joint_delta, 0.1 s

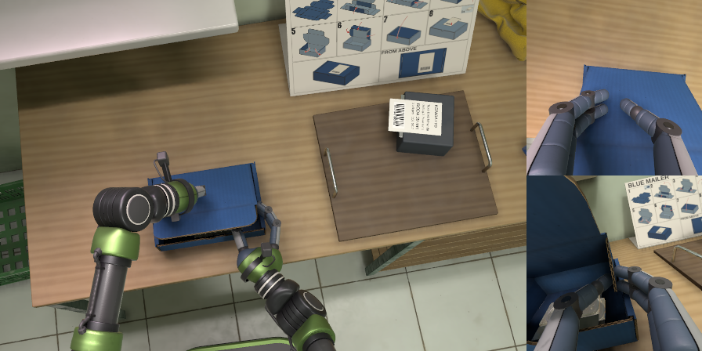R joints -18 -12 62 147 -40 -54, 488 -100 99, 98 -3 -20, -6 -99 -10, 1, tips 0 -10 145, 12 8 146, -12 10 147. L joints -15 2 92 36 -68 94, 530 49 154, 31 1 -95, 4 -100 0, 15, tips 0 17 145, 12 -16 147, -12 -16 147. Torso joints 798. Base. Camera 212 -87 1354, 27 -3 -96, -12 -99 0

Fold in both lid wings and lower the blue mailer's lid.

R498500499503501497507t500496499i500504499m500503499 L500500500499500500501t500500500i500500500m500500500 B500500500
